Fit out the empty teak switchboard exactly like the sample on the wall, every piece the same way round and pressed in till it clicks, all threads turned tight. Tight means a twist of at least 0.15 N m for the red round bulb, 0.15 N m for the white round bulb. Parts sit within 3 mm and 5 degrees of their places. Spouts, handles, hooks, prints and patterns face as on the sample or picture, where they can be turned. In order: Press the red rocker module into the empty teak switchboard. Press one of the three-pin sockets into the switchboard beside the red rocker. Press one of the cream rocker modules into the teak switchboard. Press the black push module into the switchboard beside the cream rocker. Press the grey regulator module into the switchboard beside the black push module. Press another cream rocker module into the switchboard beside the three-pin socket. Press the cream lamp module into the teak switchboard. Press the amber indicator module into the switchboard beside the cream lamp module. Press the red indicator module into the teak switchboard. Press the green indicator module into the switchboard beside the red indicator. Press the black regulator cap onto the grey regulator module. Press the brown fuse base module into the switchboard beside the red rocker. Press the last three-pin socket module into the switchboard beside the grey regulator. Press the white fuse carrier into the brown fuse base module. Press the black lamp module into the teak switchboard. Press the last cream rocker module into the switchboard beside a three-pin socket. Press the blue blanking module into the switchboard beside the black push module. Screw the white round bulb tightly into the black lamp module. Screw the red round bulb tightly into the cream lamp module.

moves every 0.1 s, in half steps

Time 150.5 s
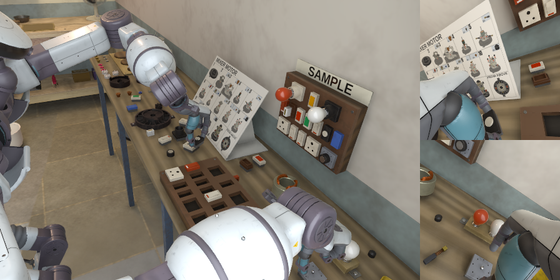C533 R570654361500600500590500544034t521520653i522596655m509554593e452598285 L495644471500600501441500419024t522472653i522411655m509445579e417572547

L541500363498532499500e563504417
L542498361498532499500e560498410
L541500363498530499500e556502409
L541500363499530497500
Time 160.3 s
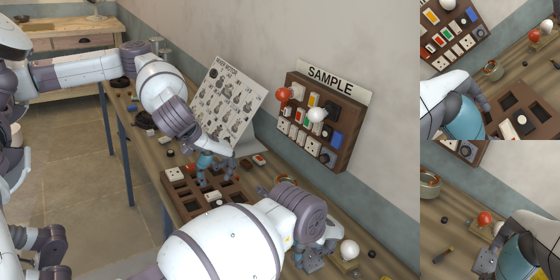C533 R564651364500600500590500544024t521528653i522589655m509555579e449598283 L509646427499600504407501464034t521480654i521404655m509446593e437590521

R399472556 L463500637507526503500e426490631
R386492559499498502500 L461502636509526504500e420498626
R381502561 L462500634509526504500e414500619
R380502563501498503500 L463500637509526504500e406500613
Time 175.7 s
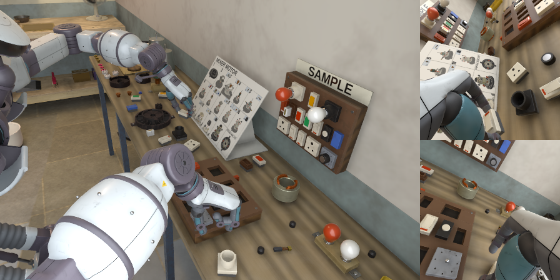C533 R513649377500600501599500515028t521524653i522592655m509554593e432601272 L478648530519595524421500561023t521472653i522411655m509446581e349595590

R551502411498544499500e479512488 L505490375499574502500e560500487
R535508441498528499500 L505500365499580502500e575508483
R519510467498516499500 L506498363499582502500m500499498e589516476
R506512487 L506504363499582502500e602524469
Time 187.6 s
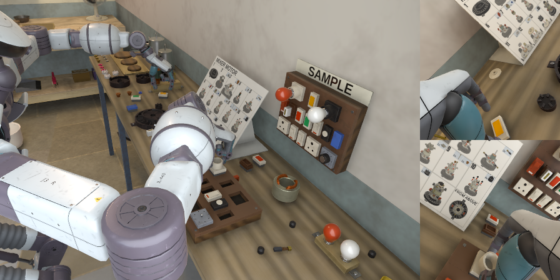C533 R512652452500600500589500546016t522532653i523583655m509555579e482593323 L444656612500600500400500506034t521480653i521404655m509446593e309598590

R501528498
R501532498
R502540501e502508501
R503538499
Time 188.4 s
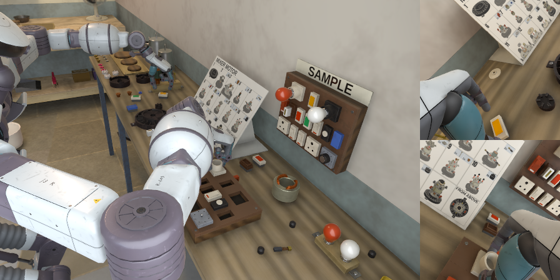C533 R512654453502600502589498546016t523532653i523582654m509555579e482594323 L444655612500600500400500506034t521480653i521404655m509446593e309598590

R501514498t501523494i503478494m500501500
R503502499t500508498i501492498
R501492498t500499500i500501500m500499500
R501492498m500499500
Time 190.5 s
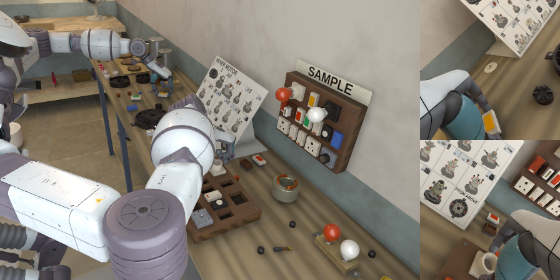C533 R512653452500600500589500546026t522525653i522591654m509554593e482593323 L444664612500600500400500505026t521474653i522409655m509446593e309600590

Lt501492498i501509498m500500496
Lt501487497i502514497
L499502502m500500496
Lt501487498m500500496
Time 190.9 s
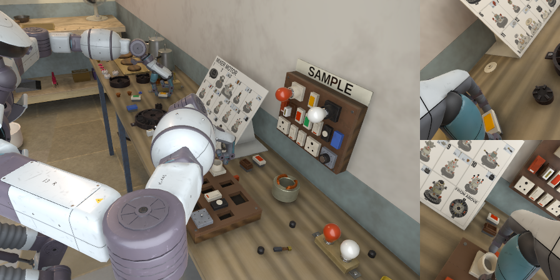C533 R512653452500600500589500546026t522525653i522591654m509554593e482593323 L444665612500600500400500505024t522473653i522411654m509446589e309600590

Lm500500496
Li501513498m500500496
Lm500500496
hold
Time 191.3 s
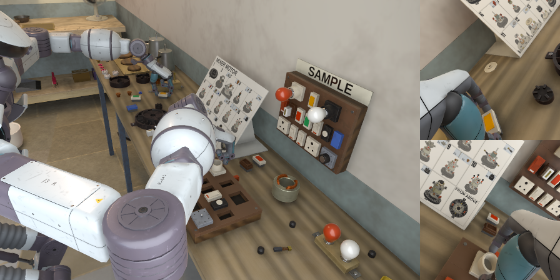C533 R512653452500600500589500546026t522525653i522591654m509554593e482593323 L444664612500600500400500505024t522473653i522411654m509446584e309600590

R500494500 L500496500m500500496
R500486500 L500486500
R503464497t500504500i500498500e497480501 L502462495
R510438491i501496500e494468493 L506430487m500499498
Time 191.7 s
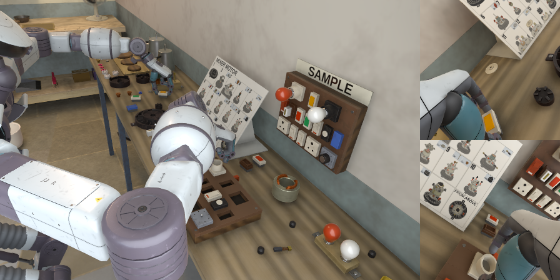C533 R513650452500600500589500546026t522526653i522590654m509554593e482592323 L444662612500600500400500505024t522473653i522411654m509446580e309600590

R531430479 L516406463500498500500e508476501
R556446462500498500500i500499500 L528404432500494500500
R586466444t500506499i500495499m500500498 L544416401500492500500
R605490431500498500500t500501500i500499500m499500500 L553452381499490502500
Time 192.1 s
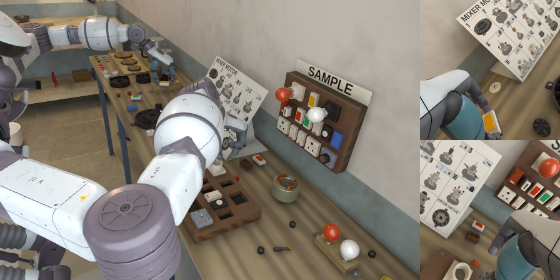C533 R523638446500600500588500547020t522530653i522587654m509554593e479588318 L449643600500600500400500501025t522473653i522411654m509445579e311595591

R617500423500496500500t500504499i500497500m500500499 L560478371500490500500e548482506
R619502424t500498501i500502501m500500501 L558496368500488500500e557480504
R617500423 L557498368498488499500e565480502
R615500424501498498500i500501500 L556500365498490499500e576482501
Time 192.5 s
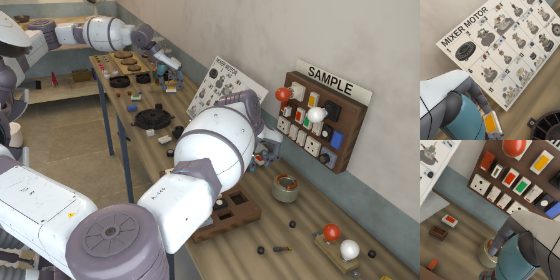C533 R547638430499600500587501549019t522531653i523586655m509554592e475591312 L461640573500600500400500493024t522473653i522411654m509445579e323592591

R604500428501496498500 L558500366498490499500e589482498
R588500441 L558500366500490500500e596482495
R562502460 L557500368500490500500e603480489
R533504480 L557500368498490499500e610480483
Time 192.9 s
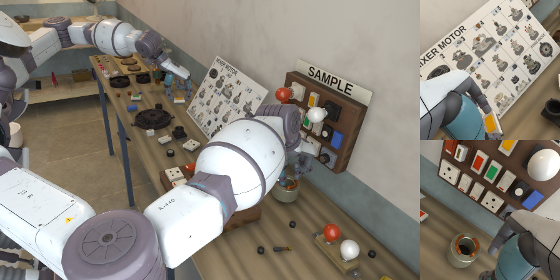C533 R565638418499600500586501551020t522530654i523586654m509554593e475592311 L473640546499600500401500486024t522473653i522411654m509445579e342588590

R512506492 L556500369498488499500e615480477
R503502499 L557500368501488498500e621478469
L555502367501488498500e628480458
L557500366500490500500e627478451
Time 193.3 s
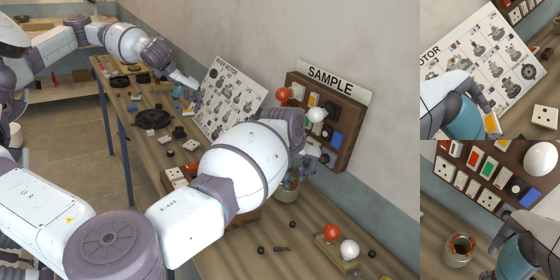C533 R566639417500600500586500550020t522530654i523586654m509554593e475592311 L484641519500600500403500477024t522473653i522411654m509445579e366583584

L558496366500490500500e630474440
L557502368500488500500e629480431
L557498368501488498500e627484421
L557500368501490498500e621490416
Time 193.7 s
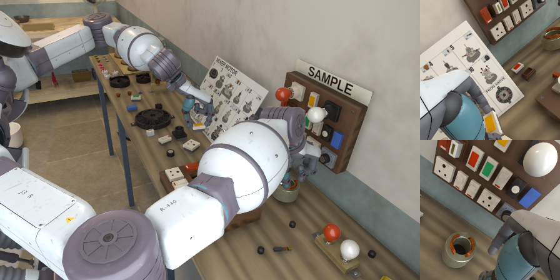C533 R566639417500600500586500550020t522530654i523586654m509554593e475592311 L496641492500600500405500469024t522473653i522411654m509445579e393579570

L557498368501490498500e617484403
L557500368498488499500e612490396
L555500367498488499500e607494388
L555502367500490500500e597496385
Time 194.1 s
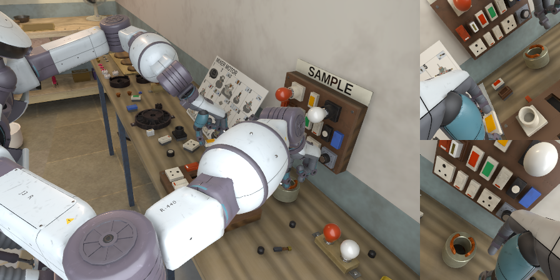C533 R566639417500600500586500550020t522530654i523586654m509554593e475593311 L507641465499600500408499462024t522473653i522411654m509445579e416577550

L555500371501490498500e589494380
L551508380501490498500e575500386
L541526402499492497500e560514404
L527552433501494498500e541526433
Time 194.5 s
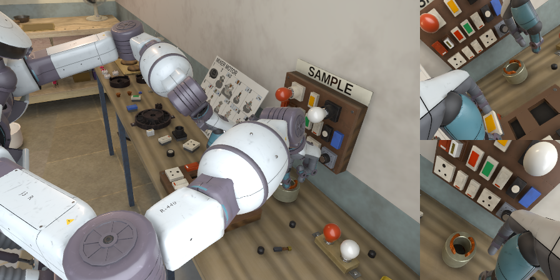C533 R566639416500600500586500550020t522530654i523586654m509554593e475593311 L518643441499600500410499456024t522473653i522411654m509445579e432577526

L515560465
L506550487
L500530500
hold
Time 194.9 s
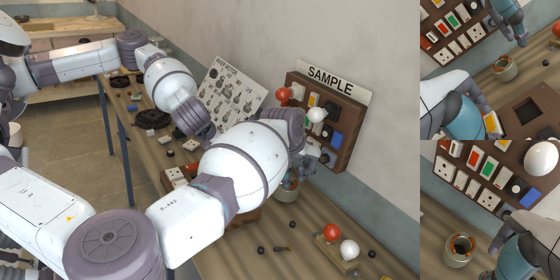C533 R566639417500600500586500550020t522530654i523586654m509554593e475592311 L520652436500600501411500454024t522473653i522411654m509445579e435583521

hold
hold
hold
L503500499
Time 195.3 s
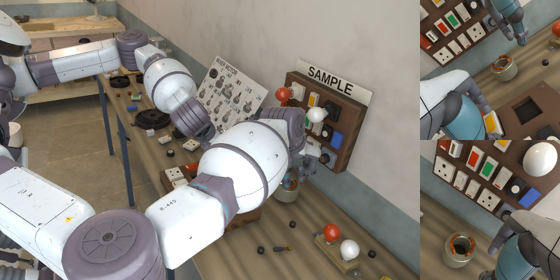C533 R566639417500600500586500550020t522530654i523586654m509554593e475592311 L520653436500600500411500455024t522473653i522411654m509445579e435583522

L504502500503500499500
L504504500504500500500t500487498
L503508499
L500510500
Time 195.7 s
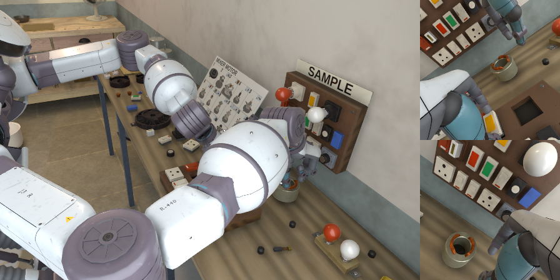C533 R566639417500600500586500550020t522530654i523586654m509554593e475592311 L520654436500600502411501455024t521473653i522411654m509445579e436583520

L499514502
L499516502
L500520500t500490498i501509499
Lt500496500i500503500
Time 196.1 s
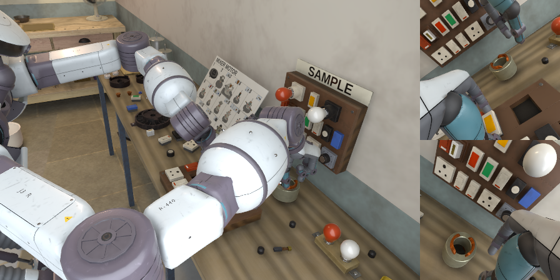C533 R566639417500600500586500550020t522530654i523586654m509554593e475592311 L520655436501600502411502455025t521474653i522412654m509445579e436584520

Lt500499500i500499500
Lt500499500i500499500
Lt501499500i500498500
Li500499500
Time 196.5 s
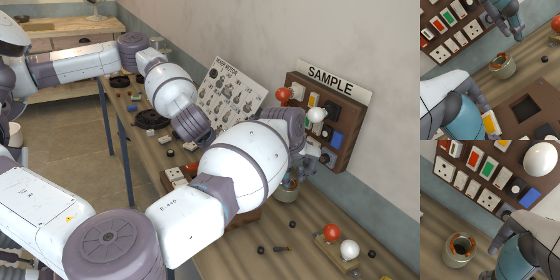C533 R566639417500600500586500550020t522530654i523586654m509554593e475592311 L520656436500600502411501455028t521476654i522410654m509445579e436585520

L501502503t500502500i499497500
Lt500503499i499496500
hold
Lt500503499i500499500
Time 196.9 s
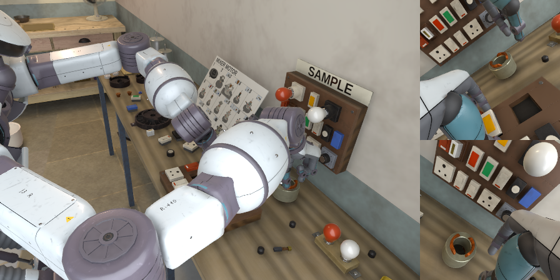C533 R566639417500600500586500550020t522530654i523586654m509554593e475592311 L520657436500600502411501454033t521478653i521406654m509445579e436585520

Lt500501500i500501500m500500501
L498498499i500501500m500501506
L500496500i500499500m500500507
L500486500i500499500m500500507
L500478500t500499500m500500507e498484499
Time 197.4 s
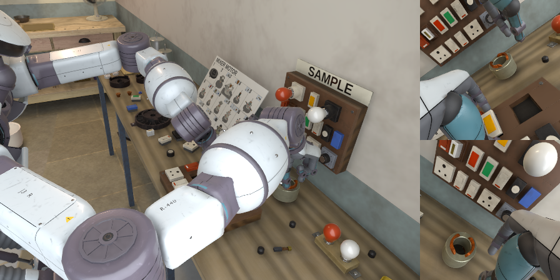C533 R566639417500600500586500550020t522530654i523586654m509554593e475592311 L520656436500600502411501455033t521479653i521406654m509445585e436585520

L500478500m500501506e498484499
L500486500t500498500i500501500m500500505e498486499
L500492500t500495500i500505500m500500503e499494502
Re500498500 L499496502497500501500t500492500i501508500
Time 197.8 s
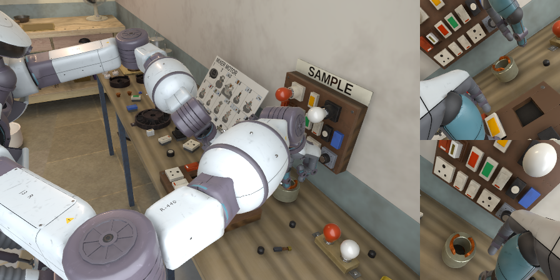C533 R566639417500600500586500550020t522530654i523586654m509554593e475593311 L520652436500600502411501455032t521478653i522406654m509446592e436582520

L497502501t500490500i501510500
L501494503496500498500t500490500i501511500
L496506500t500490500i501511500
Lt500491500i500504500
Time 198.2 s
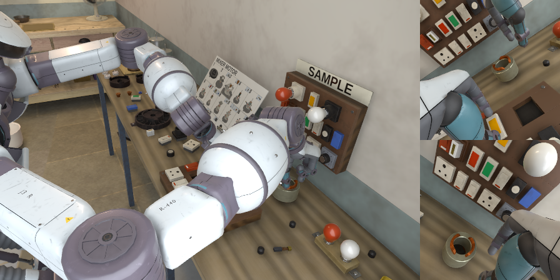C533 R566639417500600500586500550020t522530654i523586654m509554593e475592311 L520652436500600500411500454013t521466653i523419655m509446593e435582522

L501502498t500501500i500501500
L498506499t501497499i501507499m500500498
R500500500 L498512499t501495498i502509498m500501496
L500518500t501492498i502510498
